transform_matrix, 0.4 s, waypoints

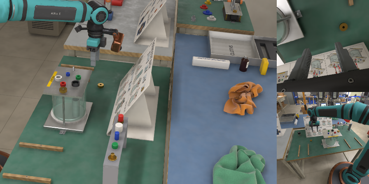R 607 182 943, 0 -1 -100, 42 91 -1, 47. Camera 334 -1427 1841, 24 80 -54, 97 -24 7
matrix: -0.907 0.420 -0.003 0.607 0.420 0.907 -0.013 0.182 -0.003 -0.013 -1.000 0.943; gripper: 0.047

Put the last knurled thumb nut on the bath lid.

matrix: -0.977 -0.211 0.004 0.633 -0.211 0.977 -0.003 0.220 -0.003 -0.004 -1.000 0.882
